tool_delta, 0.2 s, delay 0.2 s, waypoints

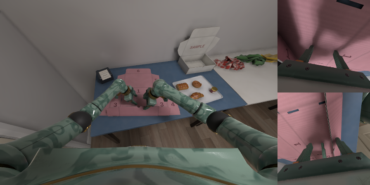R 44 584 318, -34 94 6, 0 6 -100, 77. L -24 635 377, 49 87 0, -1 0 100, 66. Base. Head 0 55. Camera 653, 0 82 57, 100 0 0

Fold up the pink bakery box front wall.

R492548477501501500517 L504498507501501500501 B500500500 E500500
